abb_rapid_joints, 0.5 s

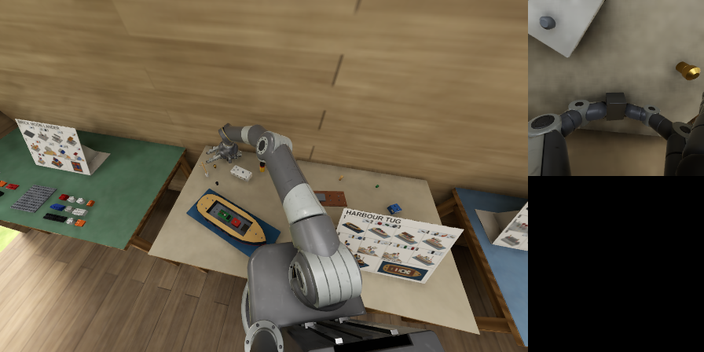R joints -6 84 34 47 -56 47 -66, 816 285 12, 26 15 -95, -3 99 15, 23, tips 0 -25 159, 30 125 157, 0 22 161, -30 125 157. Torso joints 888. Base. Camera 12 148 926, 57 -7 -82, -12 -99 0
MoveAbsJ [-6.2,84.4,34.4,46.7,-56.3,47.3,-66.1], vmax, fine, tool0;
g_MoveTo 23.5;
Set_thumb [0.0,-24.9,158.5];
Set_index [30.3,124.6,157.0];
Set_middle [0.0,21.9,160.6];
Set_ring [-30.3,124.6,157.1];
Set_torso [888.1];
Set_base [0.0,0.0,0.0];

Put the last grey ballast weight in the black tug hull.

MoveAbsJ [-5.9,83.3,34.3,47.7,-56.2,47.5,-65.8], vmax, fine, tool0;
g_MoveTo 6.4;
Set_thumb [0.0,-19.5,155.5];
Set_index [30.3,111.4,167.5];
Set_middle [0.0,10.9,155.4];
Set_ring [-30.3,111.6,167.3];
